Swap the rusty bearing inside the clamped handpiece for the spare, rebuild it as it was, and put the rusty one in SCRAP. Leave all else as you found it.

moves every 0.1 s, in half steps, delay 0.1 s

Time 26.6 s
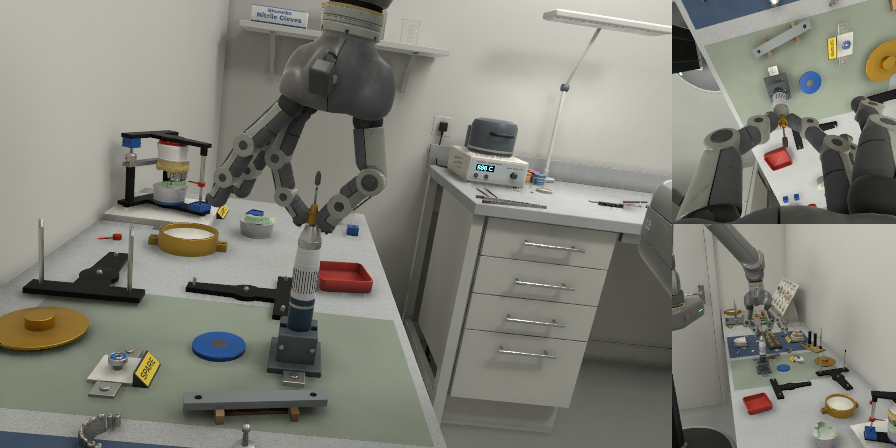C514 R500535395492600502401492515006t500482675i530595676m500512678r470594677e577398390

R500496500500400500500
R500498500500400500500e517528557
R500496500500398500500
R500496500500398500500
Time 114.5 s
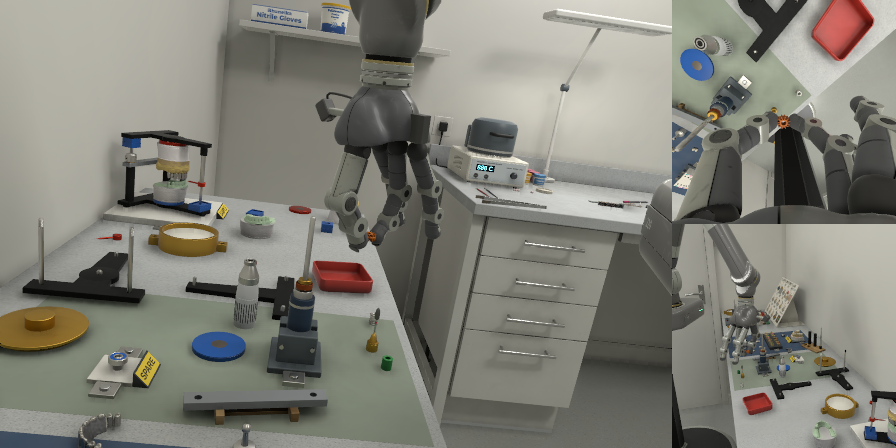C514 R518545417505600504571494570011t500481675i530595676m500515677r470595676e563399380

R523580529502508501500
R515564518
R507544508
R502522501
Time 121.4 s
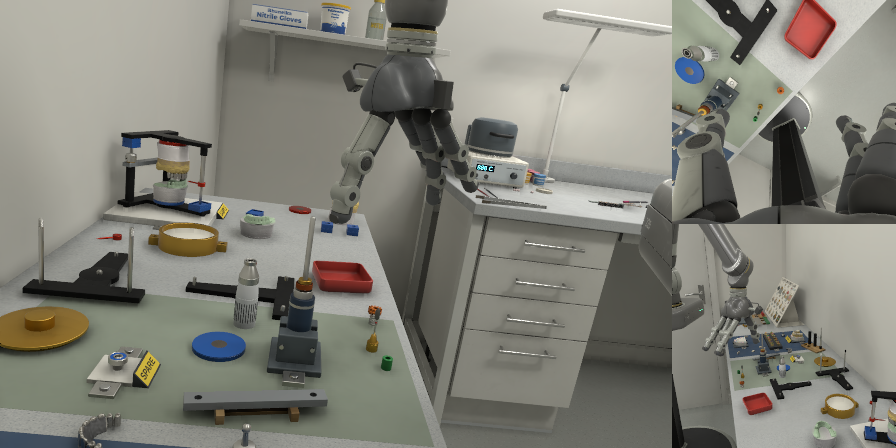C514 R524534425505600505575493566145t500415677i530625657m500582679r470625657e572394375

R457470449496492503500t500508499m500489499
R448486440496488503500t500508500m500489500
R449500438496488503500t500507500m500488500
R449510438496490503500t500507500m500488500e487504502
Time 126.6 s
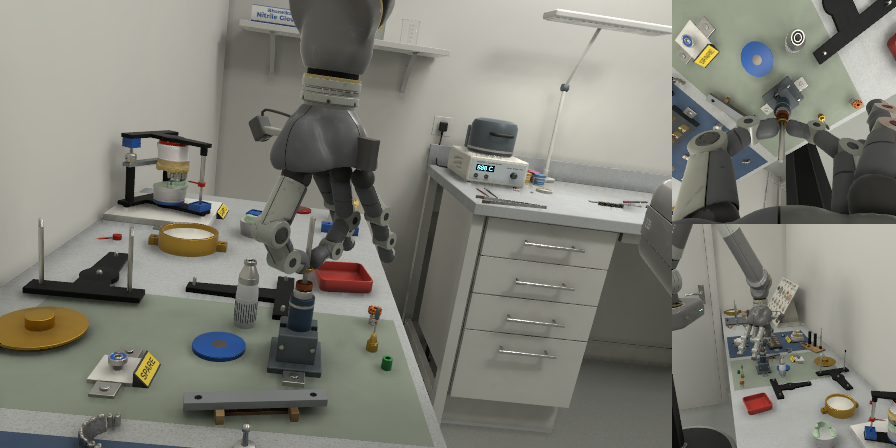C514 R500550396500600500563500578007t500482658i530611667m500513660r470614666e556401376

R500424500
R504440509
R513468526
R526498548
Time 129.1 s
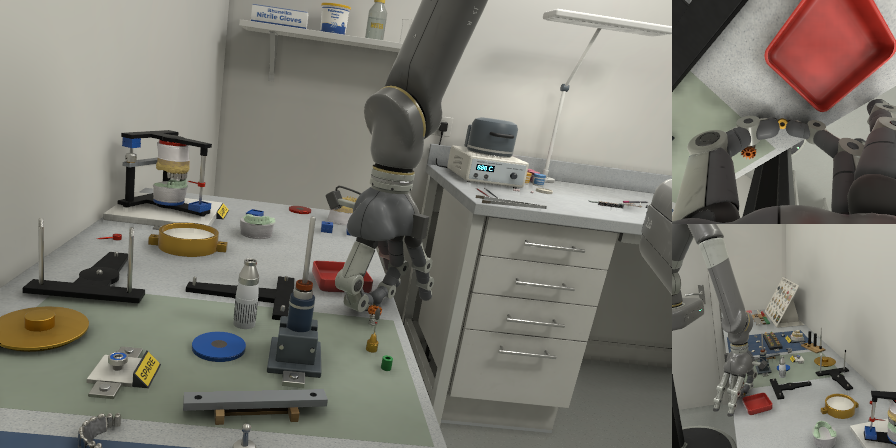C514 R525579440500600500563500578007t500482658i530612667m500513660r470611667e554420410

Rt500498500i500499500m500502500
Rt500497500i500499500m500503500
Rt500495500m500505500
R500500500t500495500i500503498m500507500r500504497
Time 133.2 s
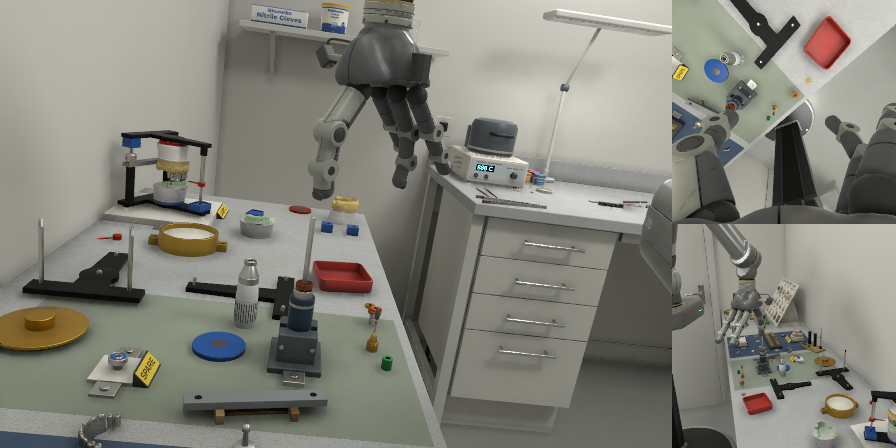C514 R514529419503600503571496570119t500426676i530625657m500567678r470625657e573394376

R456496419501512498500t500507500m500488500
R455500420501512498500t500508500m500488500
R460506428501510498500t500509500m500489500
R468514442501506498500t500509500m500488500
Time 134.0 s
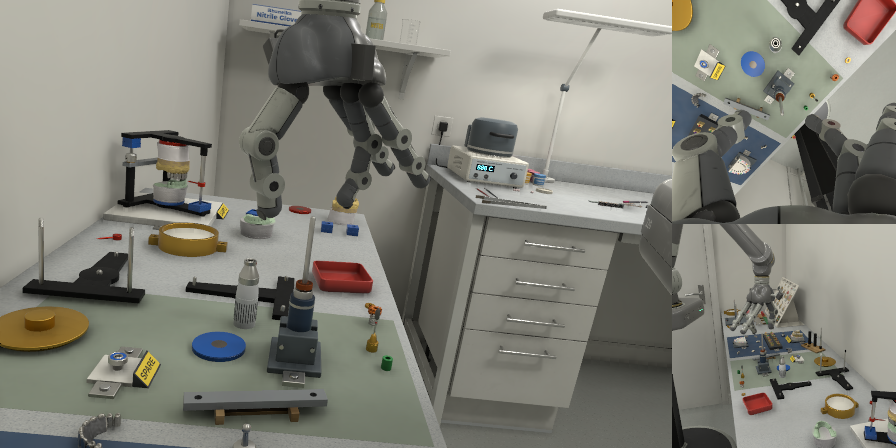C514 R500530395506600505579493561071t500444676i530625657m500539678r470625657e566395369

Rt500511500m500489500
Rt500511500m500495500
Rt500512500m500496500
Rt500512500
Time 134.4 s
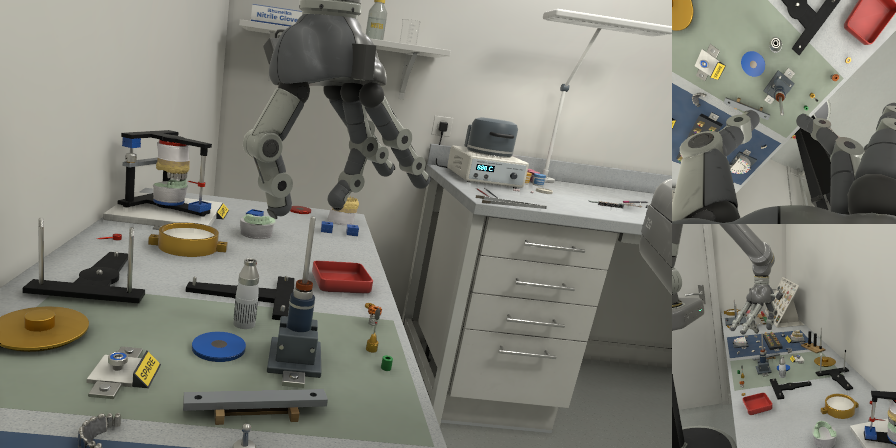C514 R500530395505600504579493561049t500455676i530625657m500528678r470625657e566395369

R500510500t500513500
R500528500t500502499m500498499
R500544500t500505498i500499501m500491497r500499501
R500550500t500505499i500500499m500499500r500500499
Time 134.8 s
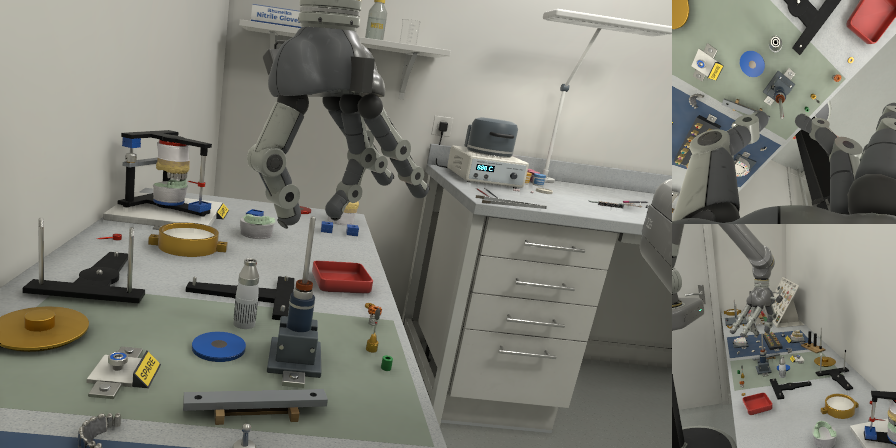C514 R500534395506600504579493561037t500465676i530625657m500525678r470625657e565396370

R500552500t500505500m500502501
R500554500
R500554500t500501500i500503498m500498500r500503497e467522523
R500552500t500507498i500501499m500488496r500501499
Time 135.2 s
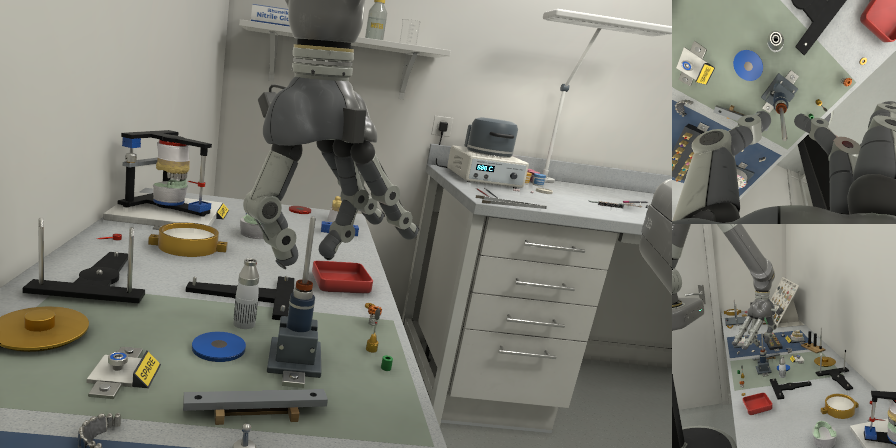C514 R500546395506600504579493561032t500470676i530620661m500525678r470620661e557400374

R502542501t500502500i500504496m500498499r500505496
R501528498m500504501
R501516498m500508502r500505496
R500506500r500504496
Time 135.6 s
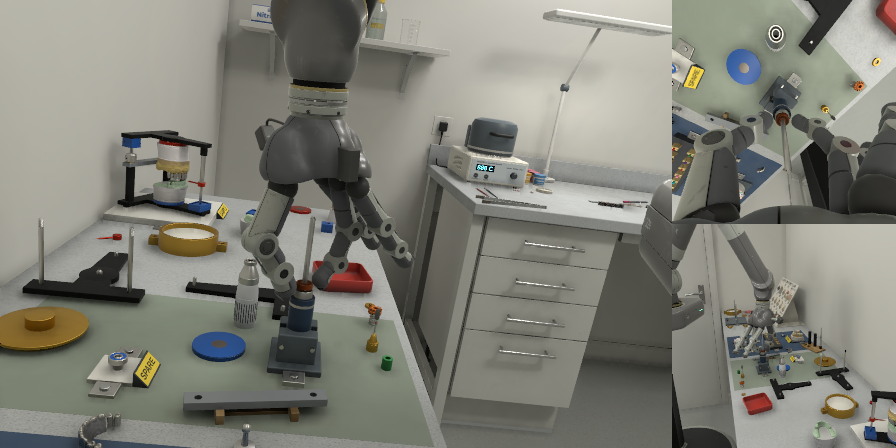C514 R500554395506600504579493561027t500472675i530624657m500522677r470622659e551404377

Rr500502498
hold
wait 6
Rt500504500m500496500
R502500501
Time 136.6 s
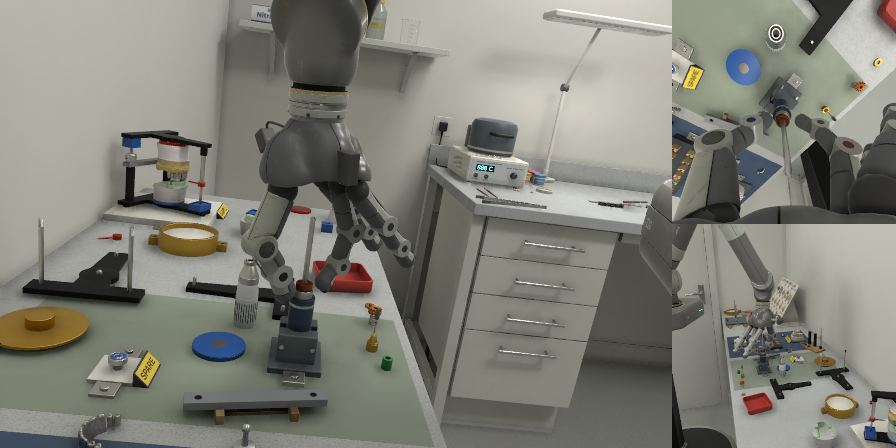C514 R500555395505600504579493561030t500472676i530625657m500525678r470625657e550404377

Rt500504500m500496500
Rt500504500m500496500
Rt500504500m500496500
Rt500499500m500496500
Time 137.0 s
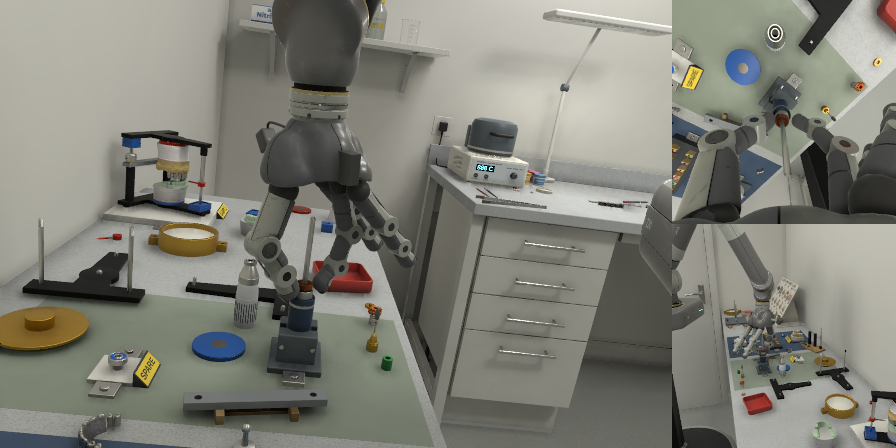C514 R501555395505600504579493561021t500476676i530625657m500520678r470625657e550404377

Rt500499500m500496500
Rm500496500
Rm500496500
Rm500495500
Rt500506498i500499501m500492497r500499501
Rt500517494i500495505m500476488r500494505
Rt500527488i500493506m500463477r500493506
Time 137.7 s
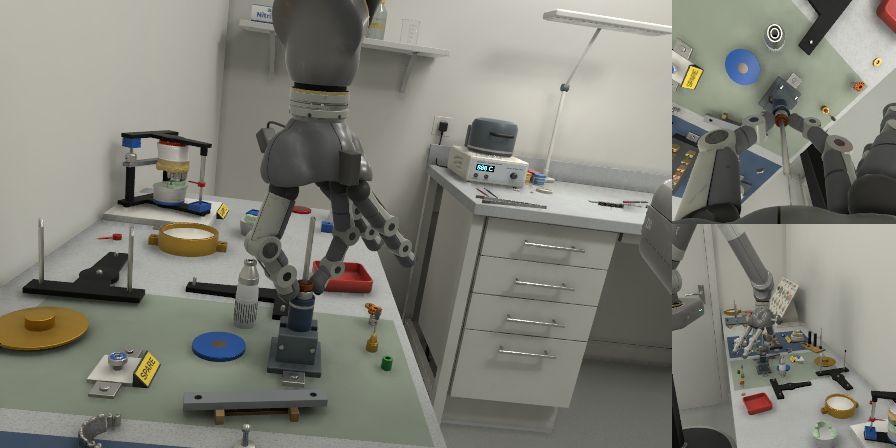C514 R501555395505600504579493561016t500476676i530624657m500515678r470625657e550404377

Rt500528487i500493506m500460475r500492506
Rt500528487i500492506m500459475r500492506
Ri500492506r500492506
Ri500492506r500492505
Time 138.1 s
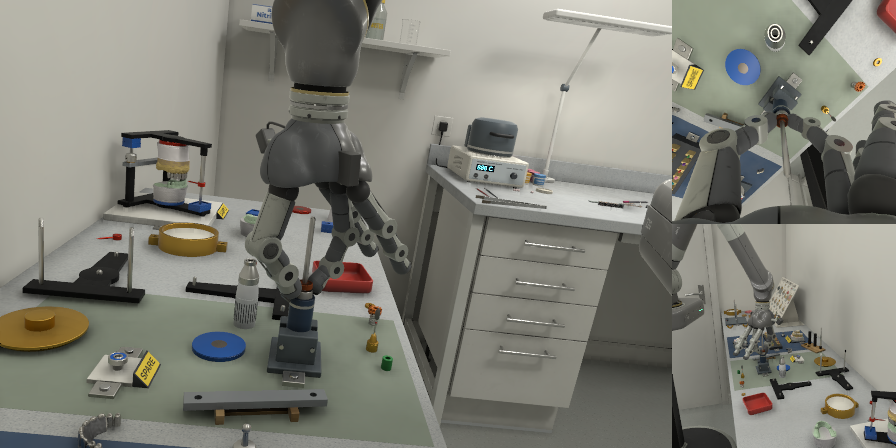C514 R501555395505600504579493561011t500479675i530617664m500513677r470616664e550404377

Ri500492505r500492505
Ri500492505r500492505
Ri500493504r500492505
Ri500493504r500492505
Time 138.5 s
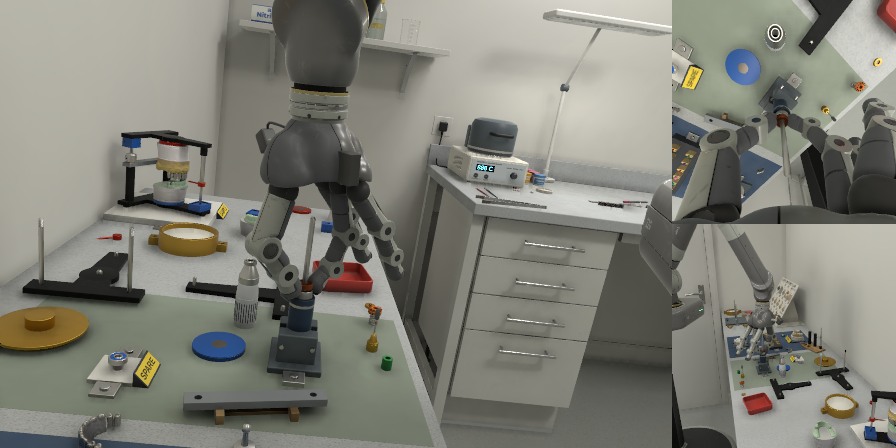C514 R501555395505600504579493561011t500479675i530607671m500513677r470606670e550404377

hold
hold
Ri500497501
hold
Ri500497501
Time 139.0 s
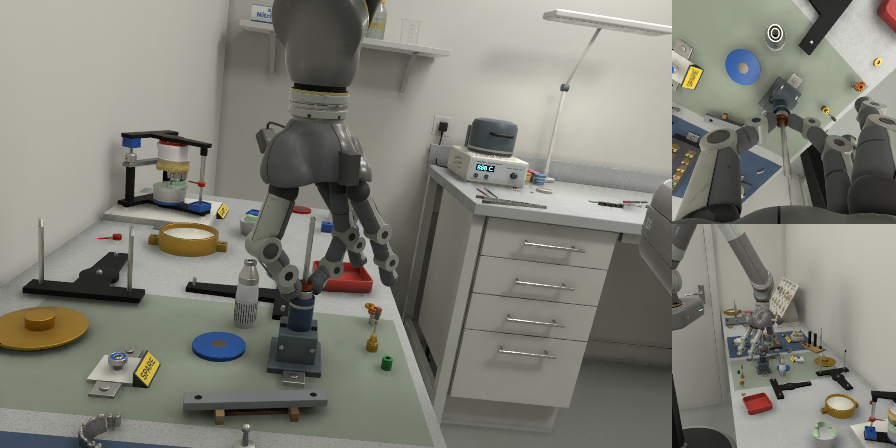C514 R501555395505600504579493561011t500479675i530598675m500513677r470598675e550404377

Ri500496501
R500494500
R500486500
R500472500
R500456500
R500448500
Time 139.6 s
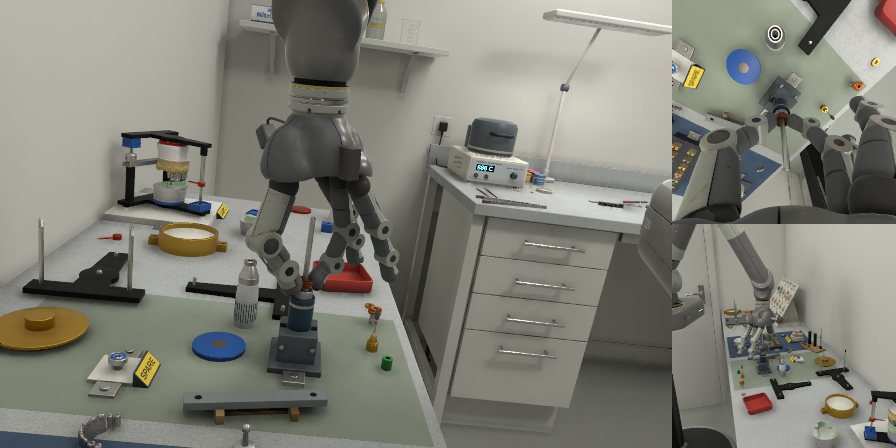C514 R501552395506600504579493561011t500479675i530594676m500513677r470598675e552403377

R500438500
R500440500
R500448500
R500464500
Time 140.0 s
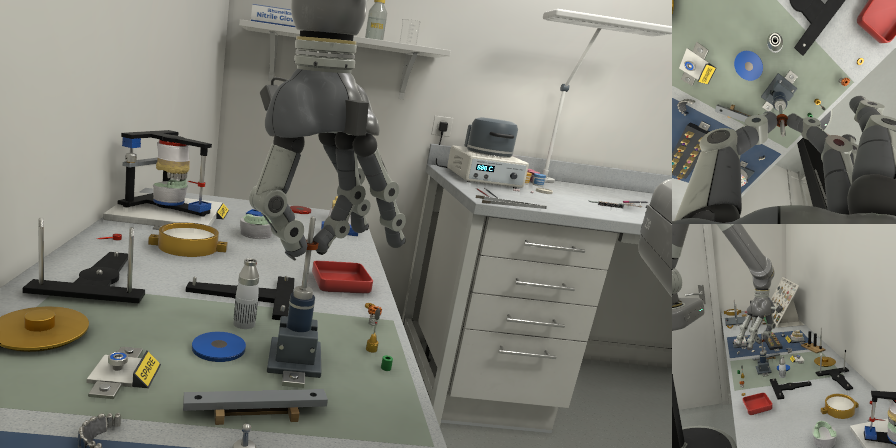C514 R501541395505600505579493561011t500479675i530594676m500513677r470598675e560398373

R500482500
hold
hold
hold
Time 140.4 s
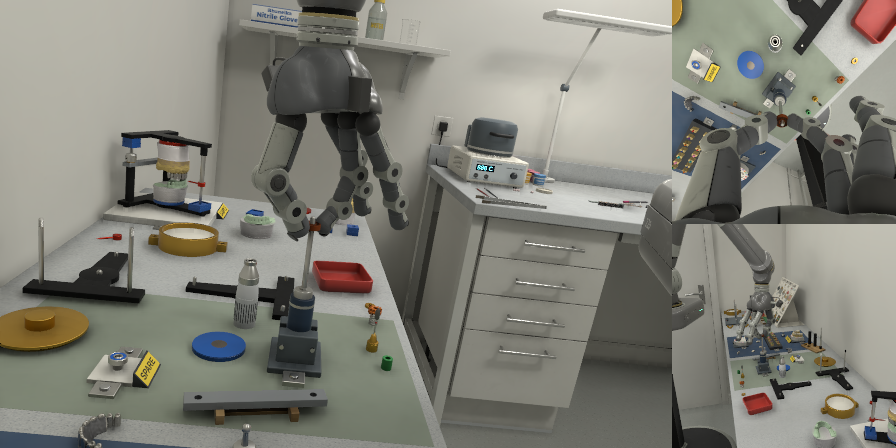C514 R501537395505600504579493561011t500479675i530594676m500513677r470598675e562397372

hold
R500474500
R501454503
R505444516500498500500
R510450535
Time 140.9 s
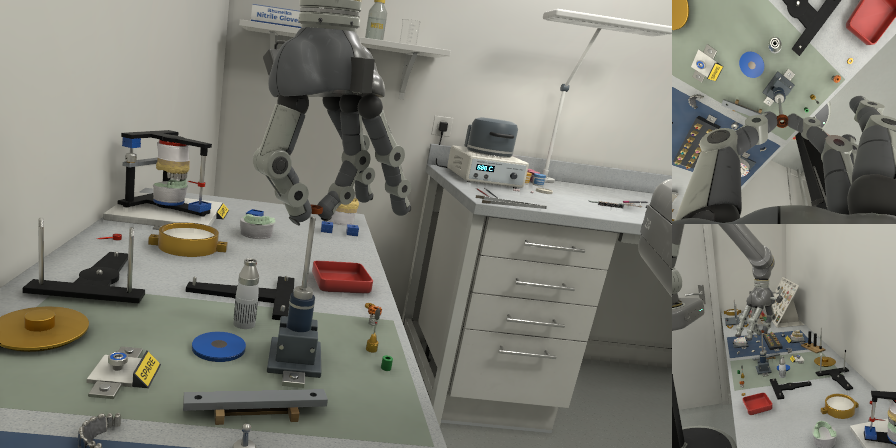C514 R501531396505600505579493561011t500479675i530594676m500513677r470598675e565396370

R517488564499496497500
R521514587501492498500
R522526597501490498500
R526532594501490498500e486518551
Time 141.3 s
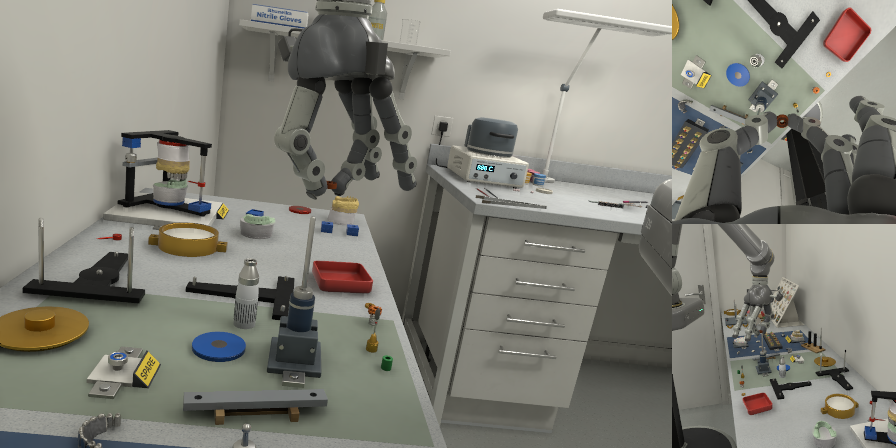C514 R504529411506600505576492565011t500479675i530594676m500513677r470598675e567395372

R524540593501490498500
R524544590503490499500
R522548589503490499500
R522550585503490499500
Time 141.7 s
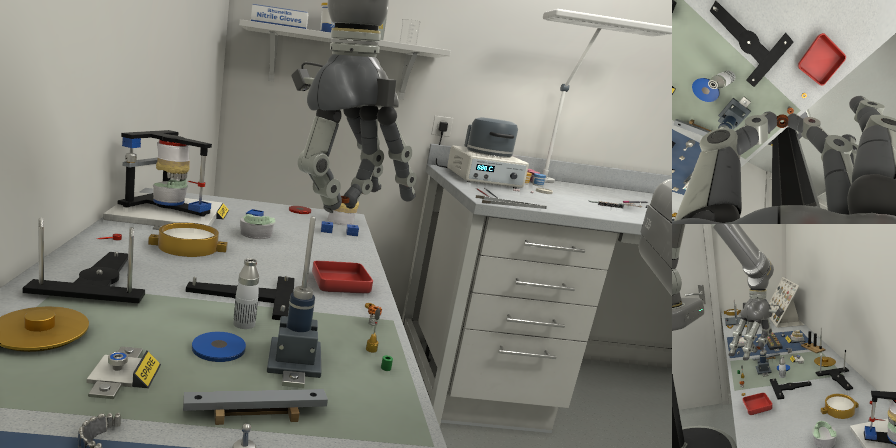C514 R510538432507600506570491571011t500479675i530594676m500513677r470598675e563400384

R522554585502490501500
R521558582502490501500
R520564577503492499500
R517566569503492499500
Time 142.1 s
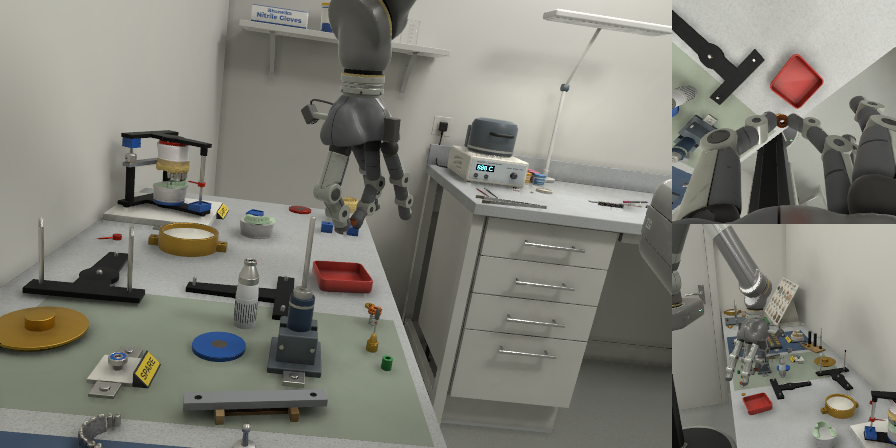C514 R514551450507600507565491576011t500479675i530594676m500513677r470598675e559408397

R511558547e490538547
R507544524502498501500
R502522508
hold
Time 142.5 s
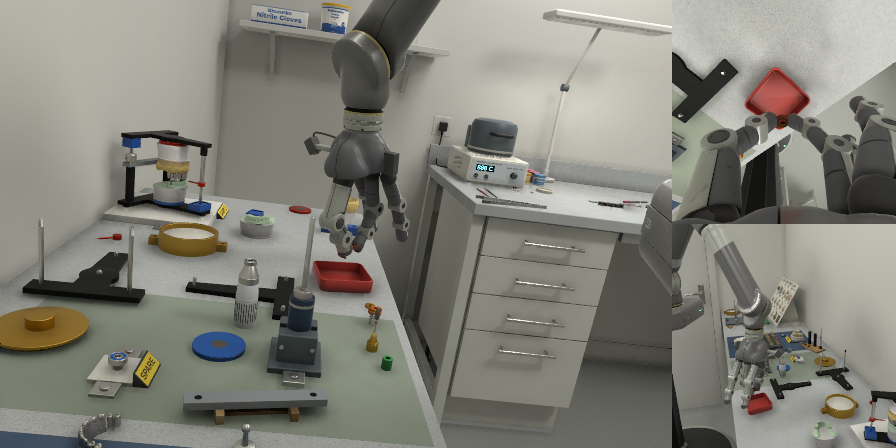C514 R517562459507599507562490578011t500479675i530594676m500513677r470598675e556417408

R500498500
hold
R500500500
hold
hold
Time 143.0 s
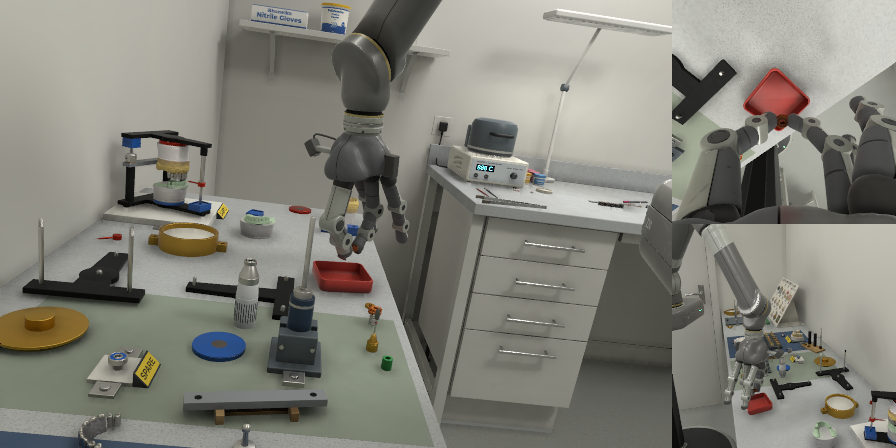C514 R517562460507599508562490578011t500479675i530594676m500513677r470598675e555417408

hold
R492524502t500522491i500499501m500465480r500499500
R484546505t500517494i500498501m500472486
R486548501t500511496m500480491r500498501
R493534501t500508498m500485494r500497501
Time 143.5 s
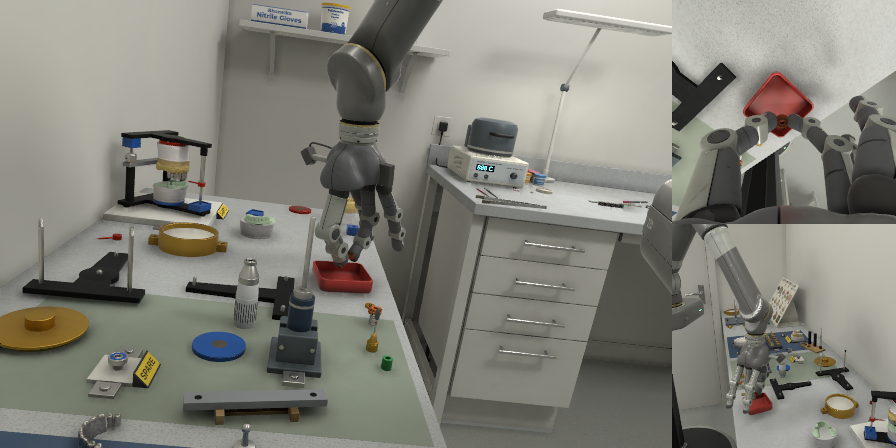C514 R515567460507599508562490578011t500479675i530594677m500513677r470597676e553421411

R501518498t500507498i500501500m500488495
Rt500505498m500491496r500499500
Rt500505498m500492497r500499500
Rt500504498i500502499m500493497r500501499
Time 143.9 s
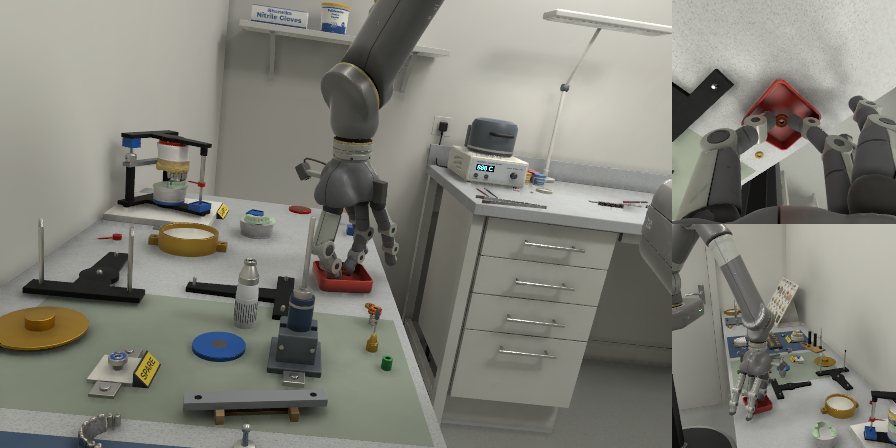C514 R514572460507599508562490578013t500477676i530594677m500514678r470594677e550424412

Rt500504499i500504498m500494498r500504498
Ri500506497m500495498r500506497
Rt500503499i500507497r500507497
Ri500507496m500496498r500507496
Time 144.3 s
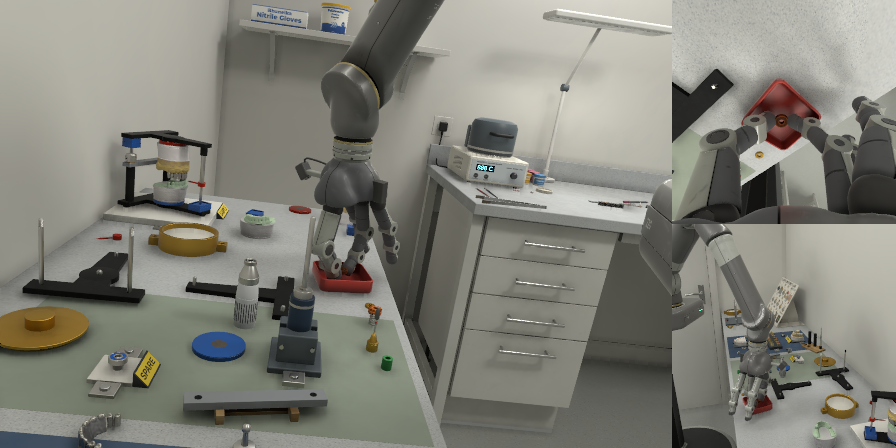C514 R514572460507599508562490578014t500477676i530597675m500514678r470597675e550424412

Ri500504498m500497499r500504498
Rt500501500i500499501m500499500r500499501
Rt500499500i500496502m500501500r500496502
Rt500497500m500502500
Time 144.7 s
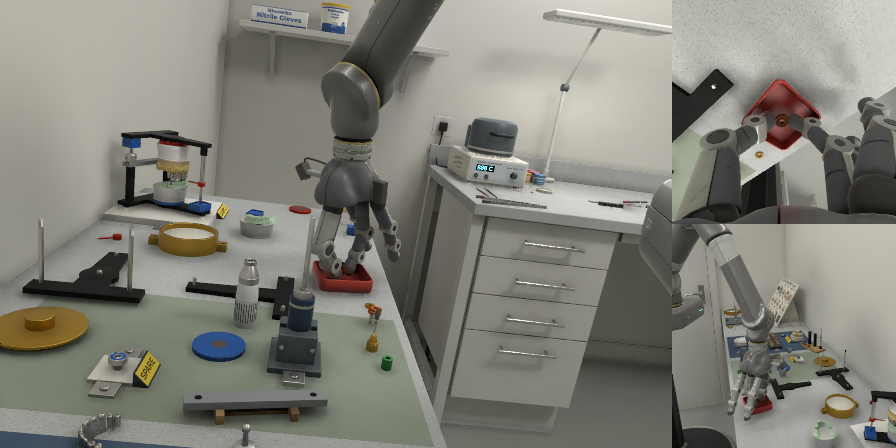C514 R514572460507599508562490578015t500477676i530602673m500515678r470602673e550424412

Rt500496500i500497501m500503500r500497501
Rt500495500m500504500
Ri500512493m500508500r500512493
Rt500499500i500519488m500507500r500516491
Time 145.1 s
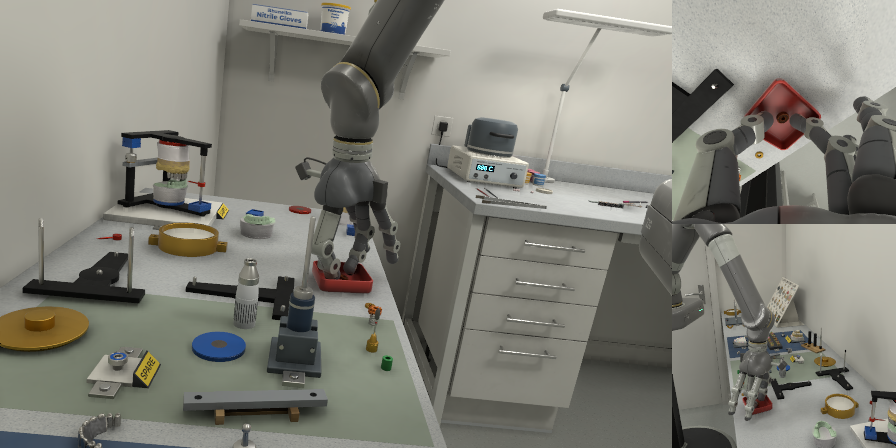C514 R514572460507599508562490578023t500473676i530599674m500519678r470598674e550424412

Ri500519488r500516490
Ri500515490m500503500r500513491
R500498500r500511491
R500484500i500505496r500508493
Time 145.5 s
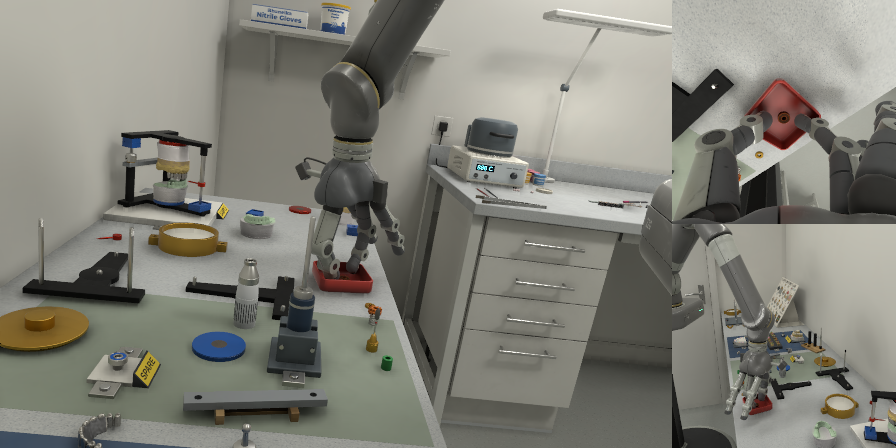C514 R514572460507599508562490578030t500472676i530621660m500525678r470618663e550424412

R500464500i500502498r500505496
R500444500i500502498
R500430500
R500424500
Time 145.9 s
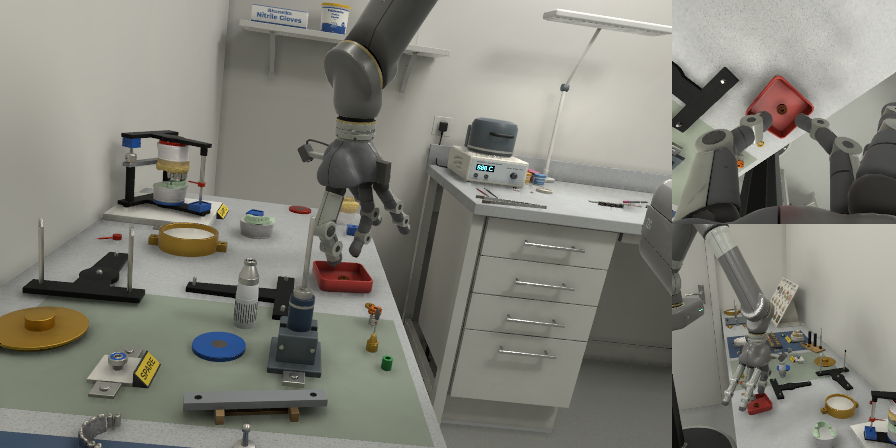C514 R514563460507599508562490578030t500472676i530624657m500526678r470625657e553420409

R500424500e532462474
R500424500e532466474
R502424501e529468472
R500434500
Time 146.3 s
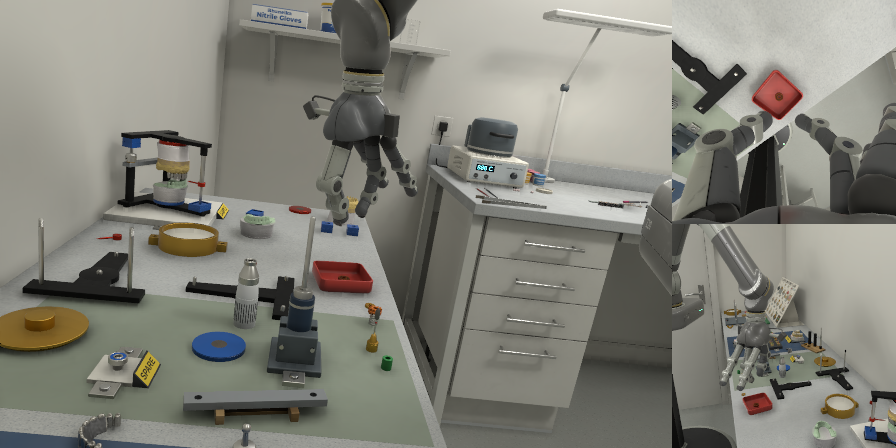C514 R514546460506599508562490578030t500472676i530625657m500526678r470624657e560411403

R498446499
R500470500
hold
hold
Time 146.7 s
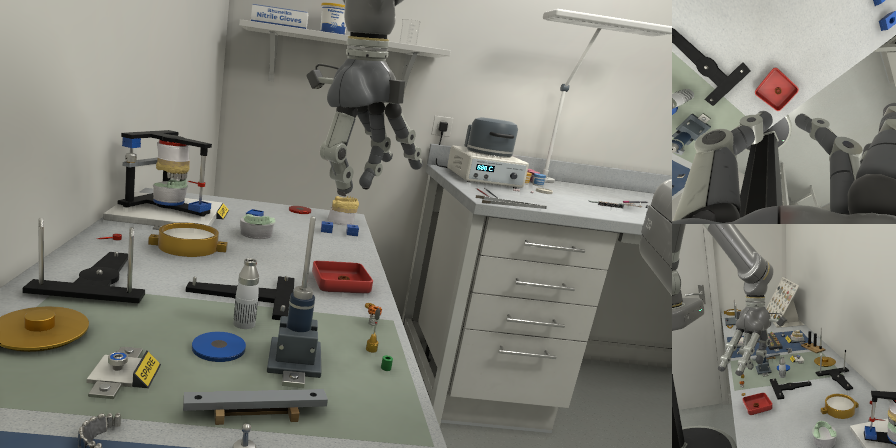C514 R514536460507599508562490578030t500472676i530625657m500526678r470624657e563406398

hold
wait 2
Rt500491504m500509503
Rt500470507m500530506
Rt500449503m500546503
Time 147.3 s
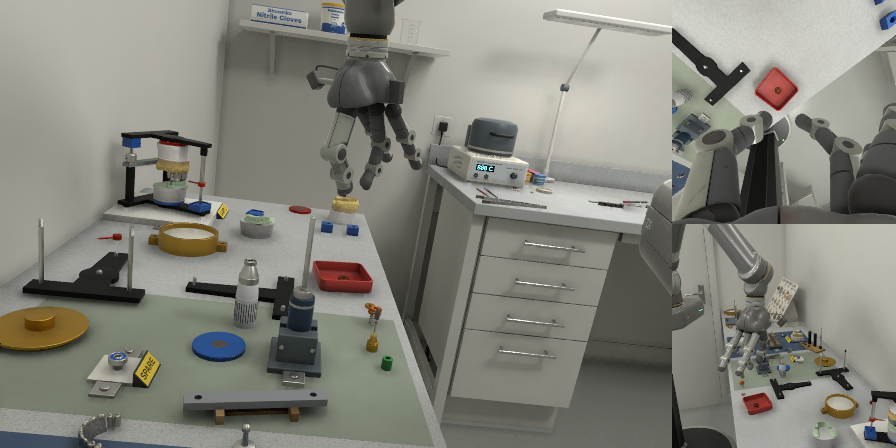C514 R514537460507599508562490578033t500471677i530625657m500527679r470624657e563407398

Rt500445497m500550498
Rt500460494m500538494
Rm500522495
Rt500490496
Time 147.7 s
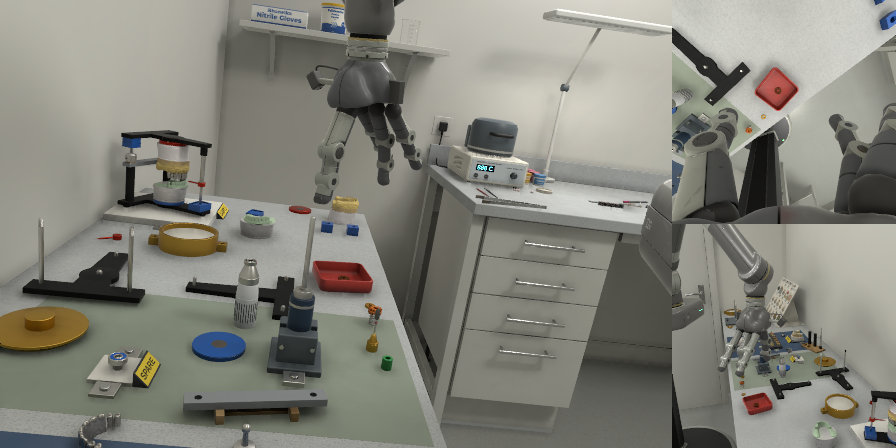C514 R514537460507599508562490578131t500422681i530625657m500576682r470624657e563407398

Rt500496498
R497498496t500502499m500497500
R486492483500498500500t500510499m500488499
R474484465500494500500t500511499
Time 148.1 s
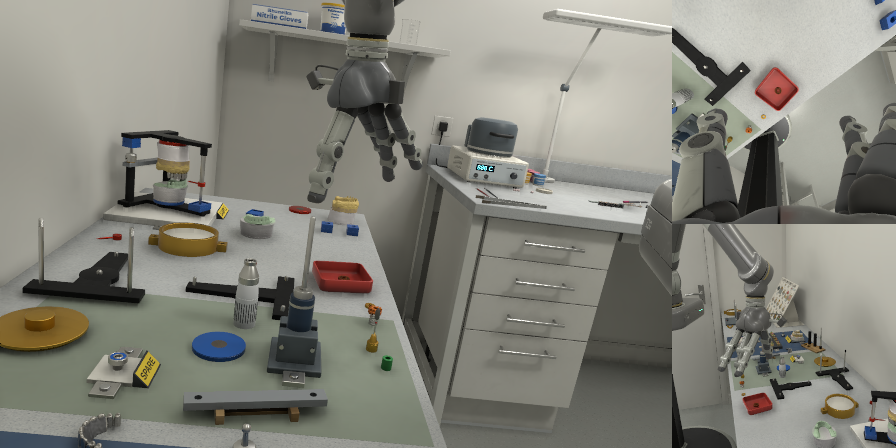C514 R514536460507599508562490578152t500409677i530625657m500589679r470624657e563407398

R462488445499490502500t500510499m500490499
R453496431499486502500t500508500m500489500
R448504428497482501500t500507500m500487500
R446508427497480501500t500506500m500488500
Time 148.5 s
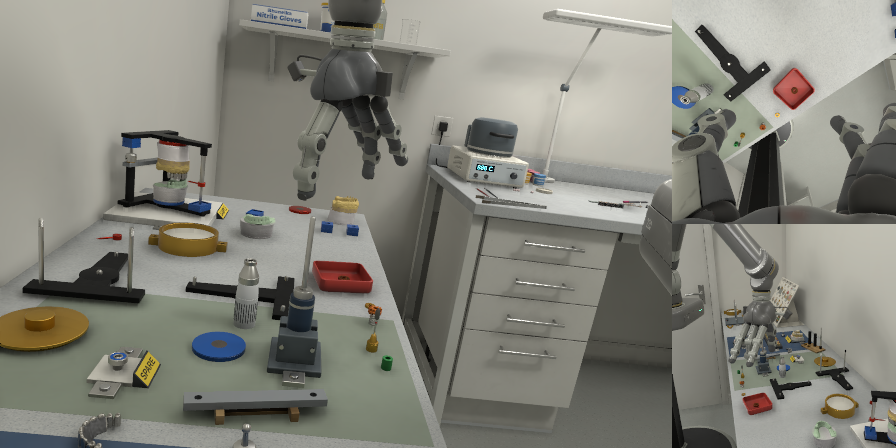C514 R506534449505600508557490582129t500422676i530625657m500575678r470624657e562404393

R448512428496480503500t500507499m500488500
R450512429496480503500t500507499m500488500e486502492
R450514429497480501500t500508499m500488500e482506495
R450518429497478501500t500508500m500488500
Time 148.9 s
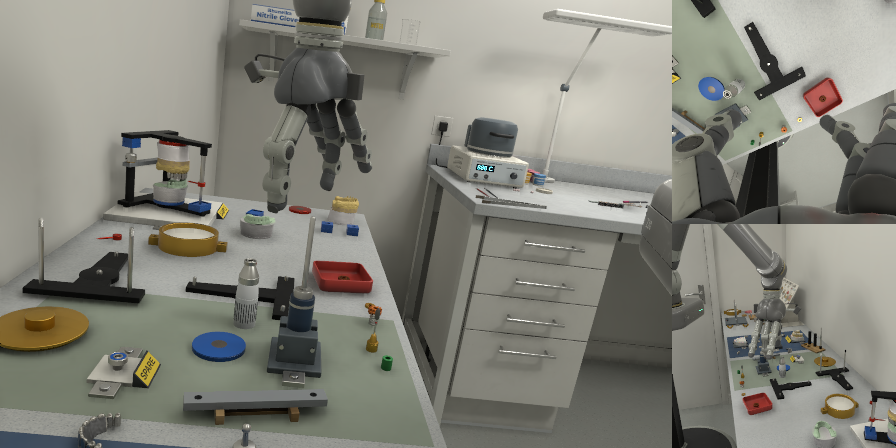C514 R495537433503600507543493590106t500430676i530625657m500559678r470624657e558405390

R450520429496478503500t500509500m500488495
R452520430496480503500t500510500m500488490
R452522430496480503500t500510500m500487483
R452524430496480500500t500510500m500488487
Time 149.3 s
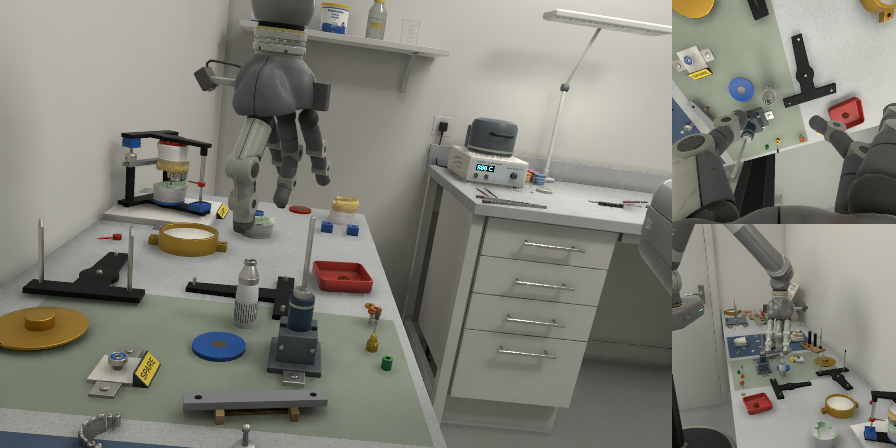C514 R484541417501600505528495596081t500439676i530625657m500543673r470624657e552407388

R451526432497480501500t500510500m500489492
R451528432496482503500t500512493m500490498
R452532433496484503500t500512488m500494499
R451536435497486501500t500512484m500495500e459530496
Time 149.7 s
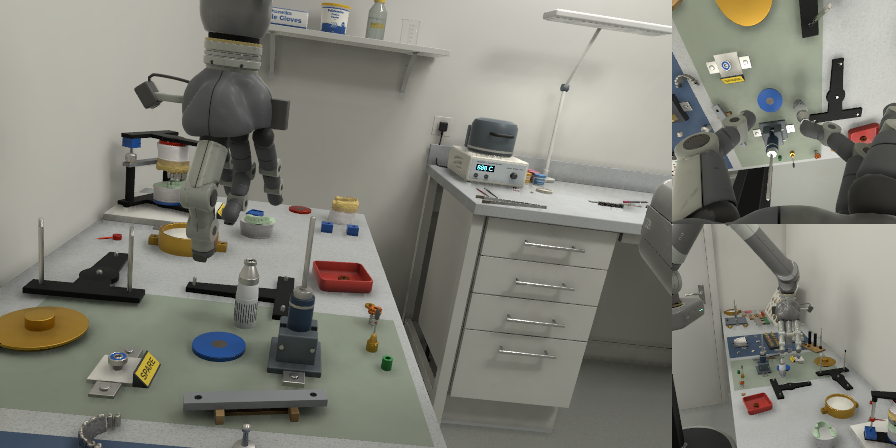C514 R473547402501600503514497599054t500451675i530625657m500529660r470624657e544411386

R453540436t500512487e455534494
R457544438499496502500t500509492e453534486
R461552442t500507497
R465558451t500505500
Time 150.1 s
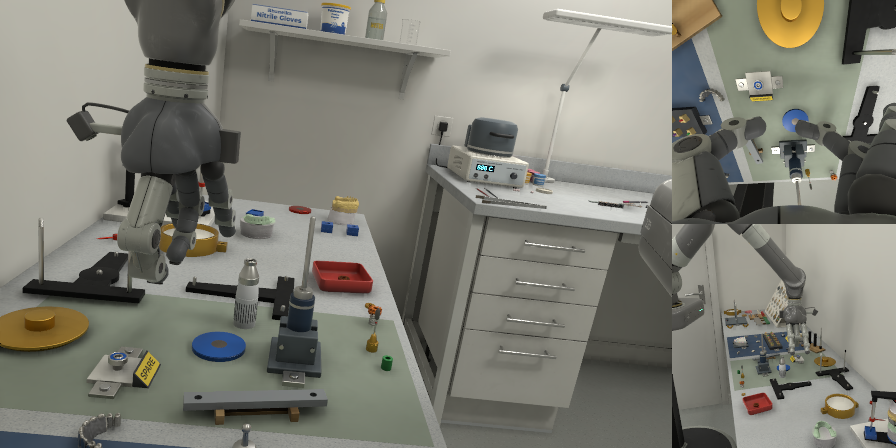C514 R463556388500600501507499600034t500467658i530625657m500524660r470624657e534418384

R474556468t500505501
R486548483
R497528494
R501508498
